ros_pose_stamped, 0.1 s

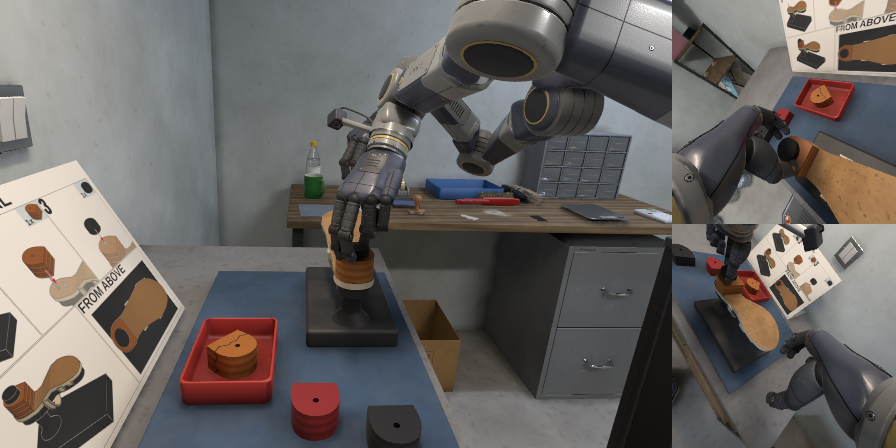R 406 -287 1079, 0 0 -100, 88 48 0, 66, tips 15 6 124, 24 87 125, 6 87 125, -10 40 66, -21 39 60. L 462 -26 1035, 0 0 -100, -53 -85 0, 43, tips 15 -18 124, 24 -76 125, 6 -76 125, -10 -40 66, -21 -39 60. Base. Camera 538 547 1252, -8 -95 -31, -100 7 4
right_pose: {position: {x: 0.4055, y: -0.2873, z: 1.0790}, orientation: {x: -0.509, y: -0.861, z: 0.000, w: 0.002}}
right_gripper: {position: 0.0657}
right_thumb: {thumb_x: 0.0151, thumb_y: 0.0063, thumb_z: 0.1244}
right_index: {index_x: 0.0237, index_y: 0.0870, index_z: 0.1252}
right_middle: {middle_x: 0.0064, middle_y: 0.0870, middle_z: 0.1251}
right_ring: {ring_x: -0.0099, ring_y: 0.0400, ring_z: 0.0660}
right_little: {little_x: -0.0214, little_y: 0.0388, little_z: 0.0598}
left_pose: {position: {x: 0.4619, y: -0.0264, z: 1.0351}, orientation: {x: -0.961, y: 0.276, z: -0.002, w: 0.001}}
left_gripper: {position: 0.0428}
left_thumb: {thumb_x: 0.0151, thumb_y: -0.0181, thumb_z: 0.1241}
left_index: {index_x: 0.0240, index_y: -0.0758, index_z: 0.1253}
left_middle: {middle_x: 0.0059, middle_y: -0.0759, middle_z: 0.1250}
left_ring: {ring_x: -0.0096, ring_y: -0.0404, ring_z: 0.0657}
left_little: {little_x: -0.0211, little_y: -0.0386, little_z: 0.0597}
base: {forward: 0.0000, left: 0.0000, turn_left: 0.000}

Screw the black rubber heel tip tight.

right_pose: {position: {x: 0.4052, y: -0.2875, z: 1.0791}, orientation: {x: -0.509, y: -0.861, z: 0.000, w: 0.002}}
right_gripper: {position: 0.0660}
right_thumb: {thumb_x: 0.0152, thumb_y: 0.0057, thumb_z: 0.1244}
right_index: {index_x: 0.0237, index_y: 0.0874, index_z: 0.1252}
right_middle: {middle_x: 0.0064, middle_y: 0.0867, middle_z: 0.1251}
right_little: {little_x: -0.0212, little_y: 0.0387, little_z: 0.0599}
left_pose: {position: {x: 0.4611, y: -0.0265, z: 1.0355}, orientation: {x: -0.999, y: 0.040, z: -0.001, w: 0.002}}
left_gripper: {position: 0.0426}
left_thumb: {thumb_x: 0.0152, thumb_y: -0.0179, thumb_z: 0.1241}
left_index: {index_x: 0.0233, index_y: -0.0756, index_z: 0.1256}
left_ring: {ring_x: -0.0097, ring_y: -0.0402, ring_z: 0.0650}
left_little: {little_x: -0.0208, little_y: -0.0386, little_z: 0.0597}
base: {forward: -0.0001, left: -0.0001, turn_left: 0.000}
